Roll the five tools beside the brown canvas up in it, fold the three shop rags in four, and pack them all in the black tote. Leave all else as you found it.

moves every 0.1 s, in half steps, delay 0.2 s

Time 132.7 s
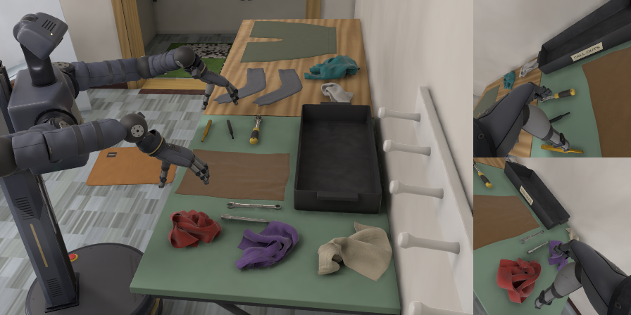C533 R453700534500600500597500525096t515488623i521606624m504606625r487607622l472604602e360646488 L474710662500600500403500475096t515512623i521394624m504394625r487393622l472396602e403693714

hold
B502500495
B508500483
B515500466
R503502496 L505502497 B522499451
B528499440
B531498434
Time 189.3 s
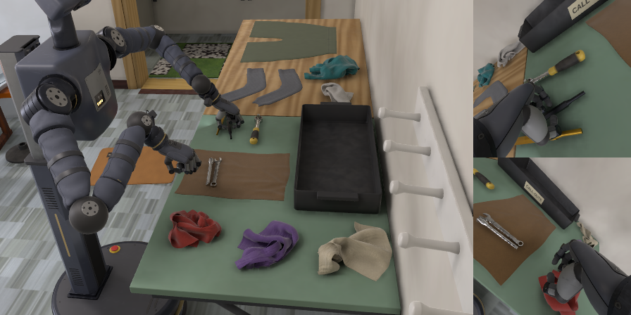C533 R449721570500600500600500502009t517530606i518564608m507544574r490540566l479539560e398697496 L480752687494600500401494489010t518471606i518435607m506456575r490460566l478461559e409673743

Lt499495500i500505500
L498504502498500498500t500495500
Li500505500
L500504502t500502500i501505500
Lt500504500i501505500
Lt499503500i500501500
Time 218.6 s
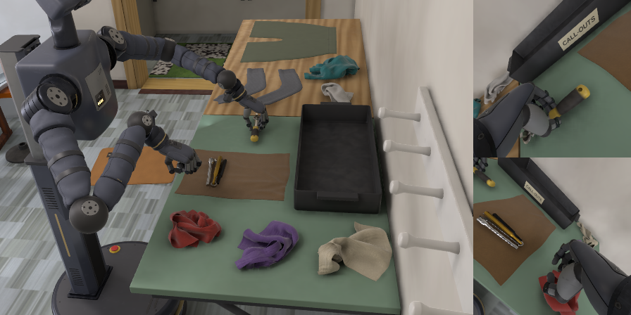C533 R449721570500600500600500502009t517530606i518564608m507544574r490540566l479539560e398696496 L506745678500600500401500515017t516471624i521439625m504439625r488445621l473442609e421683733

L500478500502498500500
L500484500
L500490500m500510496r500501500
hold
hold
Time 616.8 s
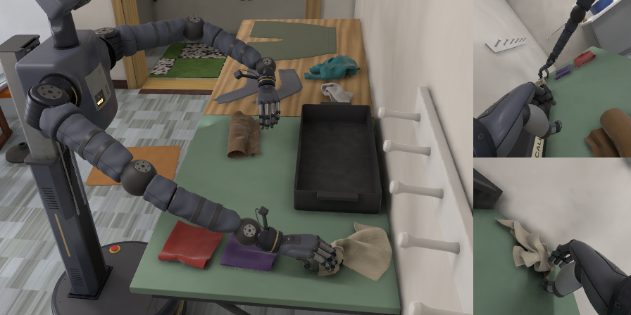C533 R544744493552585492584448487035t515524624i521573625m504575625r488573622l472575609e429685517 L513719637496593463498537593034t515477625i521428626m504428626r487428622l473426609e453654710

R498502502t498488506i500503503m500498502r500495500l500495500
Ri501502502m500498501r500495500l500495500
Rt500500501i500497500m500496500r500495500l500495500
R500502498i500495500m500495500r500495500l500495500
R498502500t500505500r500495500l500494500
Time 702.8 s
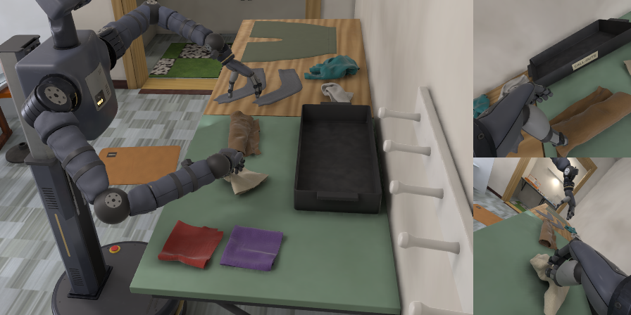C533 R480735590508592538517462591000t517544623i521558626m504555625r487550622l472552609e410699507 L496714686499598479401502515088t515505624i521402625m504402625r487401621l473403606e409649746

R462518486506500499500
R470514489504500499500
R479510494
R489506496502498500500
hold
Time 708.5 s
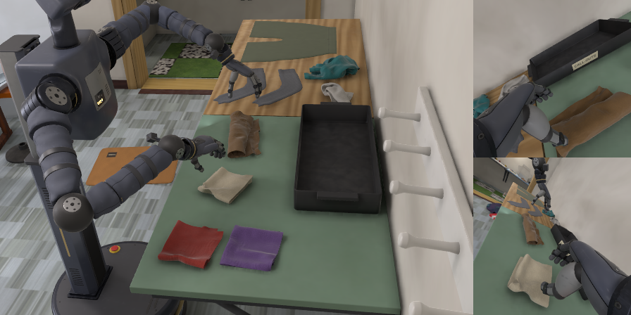C533 R466716580515594530557466575050t514515624i521579625m504579625r487580622l472582609e394689489 L496714686499598479401502515088t515505624i521402625m504402625r487401621l473403606e409648746

R520492559498524508500t500497500m500503500l500503500e552530546 L495502503
R520492561498526510500t500497500i500503500m500503500r500503500l501503500 L495502503500498500500
R520492561498526510500t500496500i500503500m500503500r500503500l500503500 L496502501
R520494561498526508500t500496500i500504500m500504500r500504500l500503500 L496504499
R520498561498526508500t500497500l500502499 L496506501
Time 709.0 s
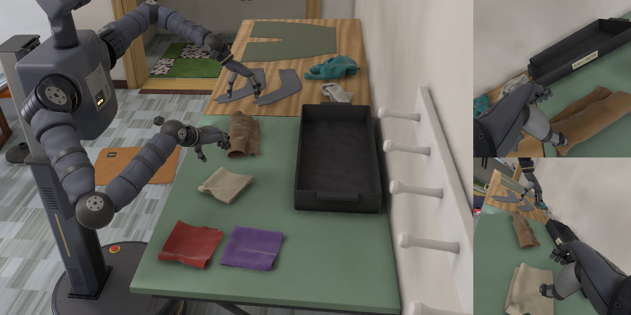C533 R471714594514596525573472563060t515510624i521584625m504584625r487585622l472588609e407697502 L495714686499598479401502514088t515505624i521402625m504402625r487401621l473403606e408649746

R518498561498526508500t500496500i500504500m500504500r500504500l500503499 L496506501
R518498561498526508500t500496500i500504500m500503500r500504500l500504499 L494506501
R520498561498526508500t500496500i500504500m500504500r500504500l500505498 L494506501500498500500
R518500561498526508500t500496500i500503500m500504500r500503500l500504498 L496506501
R517502563500526508500i500503500r500503500 L496508501
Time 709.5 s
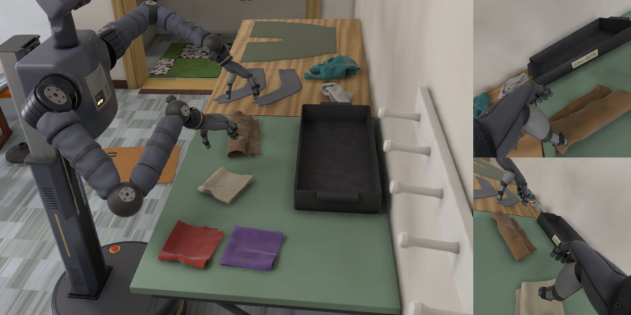C533 R476714609512597521587479545070t515504624i521589625m504589625r487590622l472591609e417702519 L494715686499598479401502514088t515505624i521402625m504402625r487401621l473403606e407649746

R519504563502526509500t500497500i500503500m500503500r501503500l499505498 L494508501
R521508566502524509500 L494510501
R519512565502524509500t500497500i500503500m500503500r500503500l499506498e522496580 L494512501500498500500
R519514565502526509500e518494579 L494514501
R517516563502526509500t500497500i500503500m500503500r500503500l500504498e520484572 L494516499
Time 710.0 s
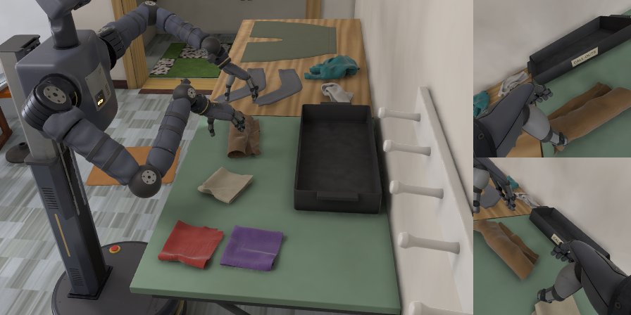C533 R481715626509598519596487523080t515499624i521594625m504594625r488595622l473593608e426704542 L493718687499598479401502513088t515505624i521402625m504402625r487401621l473403606e407650746

R514520558502524509500l500502499e525470556 L496518499
R514522550503524507500e527462545 L496520499
R511530543503520505500e520468539 L498524502500498500500
R508536539503516505500e513476535 L498528500
R506548532501512504500e511480527 L498538500
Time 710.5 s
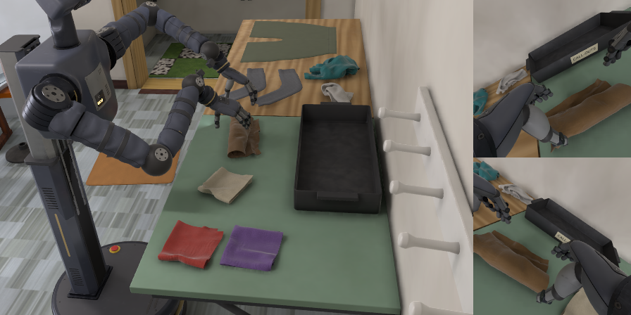C533 R485720643505598520600495499087t515496624i521598625m504598625r488598622l472598605e432698560 L491722687499598479401502512088t515505624i521402625m504402625r487401621l473403606e407650746

R506558522500510502500e511480517 L498546500
R504562511e511482504 L500552500
R502562502e509484496 L500554500
R500558498e501498496 L500554500
R500550498e494512501 L500552500
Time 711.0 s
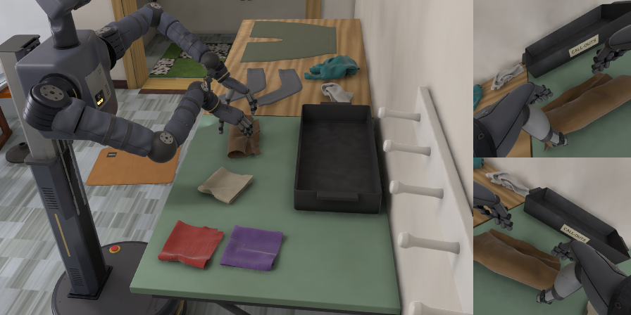C533 R487733650505598520599497488087t515496624i521598625m504598625r488598622l472599605e436692566 L491733687499598479401502511088t515505624i521402625m504402625r487401621l473403606e411651745

R498542500e491516502 L498544500
R498532500 L498534500
R498518500 L500518500
hold
R500498500 L500498498
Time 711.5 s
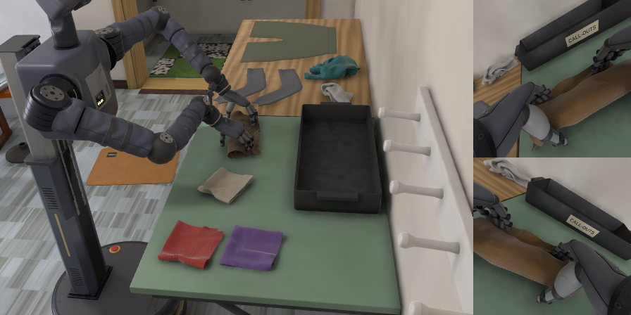C533 R487746650505598520599497489087t515496624i521598625m504598625r488598622l472599605e435694566 L491746687499598479401502511088t515505624i521402625m504402625r487401621l473403606e416654743

hold
hold
R500502500 L500502500
R500506500 L500504498
R500510502 L500506498
R500510502
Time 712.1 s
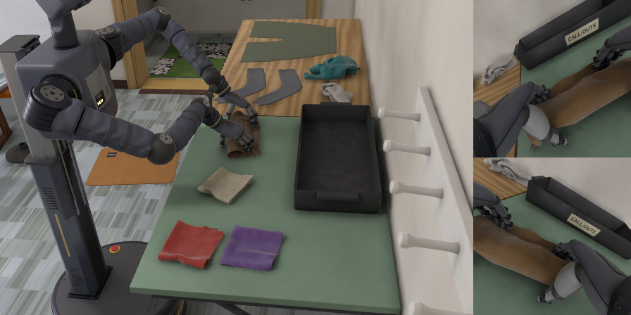C533 R487747650505598520599497489087t515496624i521598625m504598625r488598622l472599605e434694566 L491747687499598479401502511088t515505624i521402625m504402625r487401621l473403606e417655742

R500508502502500502500m500501500 L498504500
L500506500
hold
Lm501501500
Rm501500501r500501500
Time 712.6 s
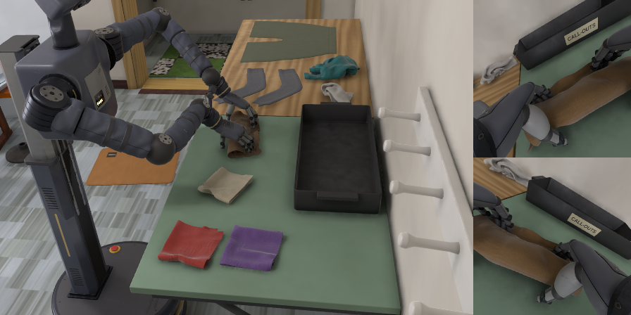C533 R487748650506598520599497488088t515496624i521598625m504599625r488598622l472599605e434695567 L491748686500598479401502511088t515505624i521402625m504401625r487401621l473403606e417655742

hold
Rt500501500m500499501r500497500l500499500 Lt500497500i500503500m500503501r500503500l499500500
Rt500512502i500494501m500495501r500493500l500495502 L500506498t500491502i499504501r500507500l500503501
R500508500t501524502i499488502m500492501 Lt501479502i499510502m500507501l500503501
Rt501532499i499484501m500490500 Lt501469499i499515501m500510500
Rt501532497i499486500m500490500 L500510500t501469498i500515500m500510500l499499500
Rt501530493i500486498m500490499r500497500l500497501 L502510500t501467493i500516498m500510499r500503500l499499500
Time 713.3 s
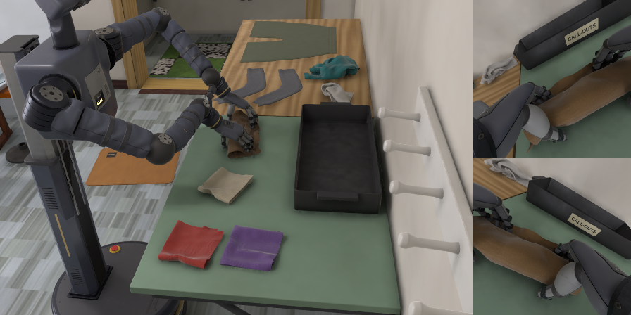C533 R487747651505598521599497489070t516507626i521589627m504594625r488593622l472594607e434695567 L491748686500598479401502511073t516495626i521410627m504405625r487407621l473409608e417655742

Rt501521492i500483496m500485499r500493500l500493502 Lt501479494i500513498m500510499r500506500l499500500
Rt500505498i500491498m500490500r499495500l500495502 Lt500497498i500506499m500506500r500504500l500502500
Rt499485502i500503500m500501501r499500500l500500501 Lt498517502i500496500m500499501r500501501l500501500
Rt498472503i500511500m500510501r499503500l500503499 Lt498528502i500490499m500494501r500498501l500498499
Rt498471502i500514500m500511501r500504500l500503499 Lt498526501i500489499m500493501l500499500
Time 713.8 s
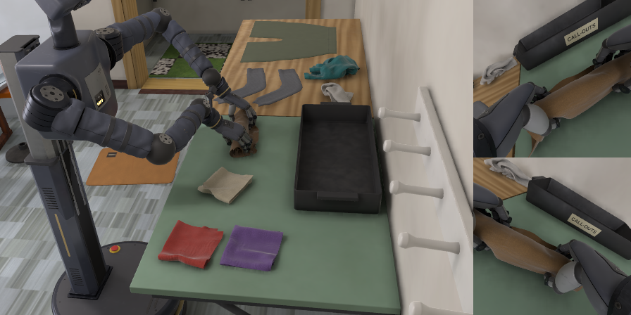C533 R487748651506598520599497489033t517530623i521578625m504580625r488587622l472589609e434695567 L491748686501598479401503511038t517471623i521420626m504416624r487412621l473410609e417656742

Rt499482500i500509500m499510501r500503500l500503499 Lt499519500m500494501r500498500
Rt499488499i500503500m499507500r500501500 L500508502t499514499i500498500m500496501
Rt500493499 Lt500508499m499496501l500499500
R502510498t500502500i500497500m499500501r500497500l500498501 Lt500498500i500503501m499500501r500502500l500501500
Rt500511500i500496500m500497500r500494500l500495501 L502510500t501484501i500508500m499503500r500507500l500506501
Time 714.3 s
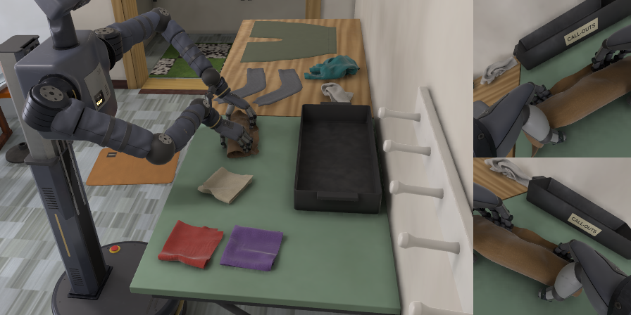C533 R487748651505598520599497489075t515501624i521591626m504591625r488591621l472592608e434695567 L491748686500598479401503511075t515501624i521410625m505411625r487409622l473409608e417656742

Rt501526499i500489500m500492500 Lt502469499i500515500m500508500
Rt502539494i500482499m500487499r500495500l500496500 Lt502459493i500520498m500512499r500506500l500504500
Rt502535492i500481498m500486499r500493500l500495500 L500512502t502467493i500517498m500513499r500508500l500506500
R500512500t501519495i500485498m500486499r500487500l500489500 Lt501485495i500515497m500515498r500514500l500513500
Rt500507498i500489498m500490500r499489501 Lt500494498i500512498m500510499r500511501l499510501
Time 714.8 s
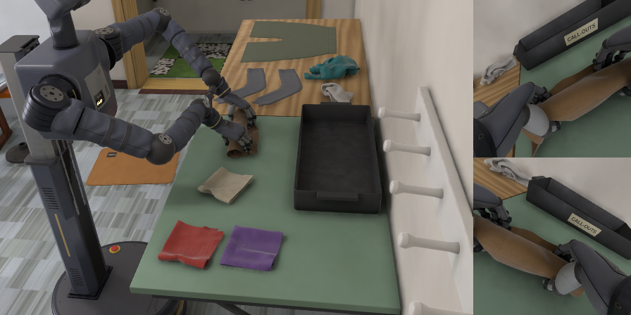C533 R488748650505598520599497489029t517534621i521576625m504579624r488585621l473585609e434695567 L492748686501598479401503511030t517468622i521425625m504422624r488417621l473417609e417656742

R496510499t499496502i500497500m500497501r499494501 Lt499500500i500508499m500504500l500505500
Rt498483504i500506501m500505501r499500500l500504500 Lt499510501i500498500m500494501r500497500l500496500
R498512500t498476504i500511501m500510501r500504500l500506500 Lt498517502i500491501m500490502r500493500l500491499
Rt499478502i500511500m500510500r500505500l500506500 Lt499518501i500490500m500490501r500492500
Ri500506500m500509501l500504500 Lt499511501i500493500m500492501r499491500l500495500
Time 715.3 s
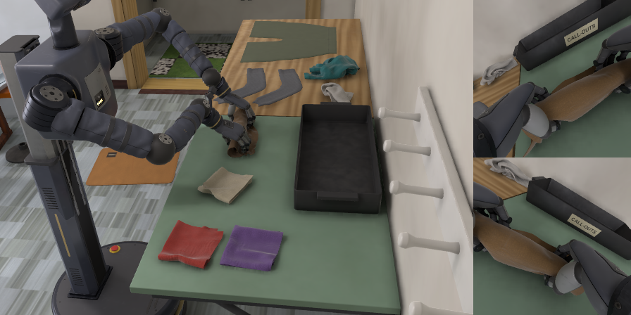C533 R487748651506598520599497489038t515523624i521576626m504575624r488579621l472580609e434695567 L491748686501598480401503511039t516478623i521424625m504425624r488424621l473420609e417656742

Rm500507501r500504500 Lt500506500i500498500m499493501r499493500
Rt499496500 Lt500504500m499494501
Rt499501500i500497500m499500501r499499501l500498500 Lt500500501i500504500m499499501r500502501l500503500
Rt500512500i500495500m500499501r500494501l500495500 Lt500491500m500501501r500507501l500506500
Rt501524497i500489499m500495500 Lt501480497i500508499m500504500
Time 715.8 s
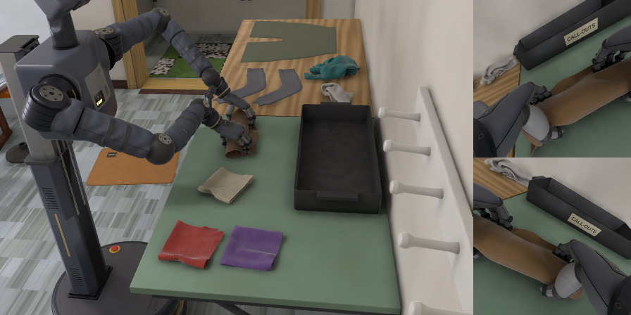C533 R487748651505598520599497489056t515511624i521582625m504582624r488583621l472584609e434695567 L491748686500598479401503511055t515488624i521418625m504419624r487416621l473415609e417656742

Rt503533492i500484497m500491499r500494500l500497500 Lt502471494i499512499m500506499r500506500
Rt502523494i500486498m500491499r499492500l500495500 Lt502476494i499512498m500508499r500507500l500504500
Rt501510498i499491499r499490500l500493500 L496512501t500488498i500509499m500507500r500509500l500506500
Rt500503500i499493499m500497500r500491500l500494500 Lt500494499i500508499r500509500l500506500
Rt499494502i500497500m500498501r500491500l500494500 Lt500497500i500507499r500507500l500505500
